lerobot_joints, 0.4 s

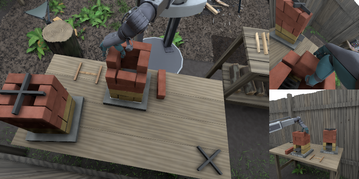R joints 37 103 167 -34 -91 69, 532 -485 357, 1 2 -100, -35 -94 -2, 77, tips 12 2 122, 21 93 122, 4 94 123, -12 93 119, -28 94 102. Torso joints 619. Base. Camera 1034 -498 990, -42 12 -90, 18 98 4
{"j1.pos": 36.9, "j2.pos": 102.6, "j3.pos": 166.6, "j4.pos": -33.9, "j5.pos": -90.5, "j6.pos": 69.4, "grip.pos": 82, "thumb_x.pos": 12.4, "thumb_y.pos": 2.0, "thumb_z.pos": 122.0, "index_x.pos": 21.0, "index_y.pos": 92.8, "index_z.pos": 122.1, "middle_x.pos": 4.1, "middle_y.pos": 94.3, "middle_z.pos": 123.3, "ring_x.pos": -12.1, "ring_y.pos": 93.2, "ring_z.pos": 119.3, "little_x.pos": -27.9, "little_y.pos": 93.5, "little_z.pos": 102.4, "t1.pos": 618.6, "forward.pos": 0.0, "left.pos": 0.0, "turn_left.pos": 0.0}

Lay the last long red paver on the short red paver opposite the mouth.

{"j1.pos": 35.0, "j2.pos": 108.2, "j3.pos": 170.7, "j4.pos": -34.3, "j5.pos": -95.9, "j6.pos": 67.5, "grip.pos": 71, "thumb_x.pos": 15.0, "thumb_y.pos": 7.3, "thumb_z.pos": 122.0, "index_x.pos": 21.0, "index_y.pos": 88.0, "index_z.pos": 122.6, "middle_x.pos": 4.2, "middle_y.pos": 91.0, "middle_z.pos": 122.3, "ring_x.pos": -12.1, "ring_y.pos": 90.7, "ring_z.pos": 119.2, "little_x.pos": -28.0, "little_y.pos": 90.9, "little_z.pos": 104.2, "t1.pos": 618.6, "forward.pos": 0.0, "left.pos": 0.2, "turn_left.pos": 0.0}
